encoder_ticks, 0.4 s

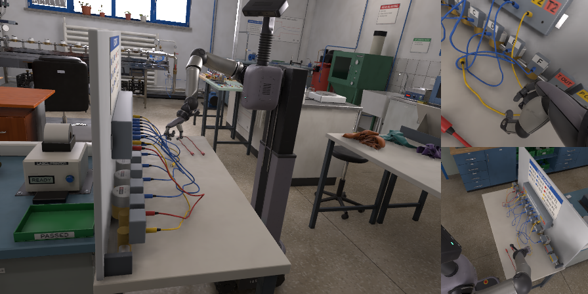R joints 110 6 42 102 37 31 -45, 487 115 896, -6 33 -94, 99 16 0, 12, tips 14 22 91, 14 57 91, 5 36 63, -8 34 55. Torso joints 818. Base. Camera 678 1472 1352, -28 -90 -32, -96 26 10
3297,2112,2527,3208,2473,2403,1540,12,14,22,91,14,57,91,5,36,63,-8,34,55,818,0,0,2048

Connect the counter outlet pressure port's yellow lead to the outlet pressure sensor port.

3275,2119,2529,3201,2442,2406,1548,12,14,22,91,14,57,91,5,36,63,-8,34,55,819,0,0,2048
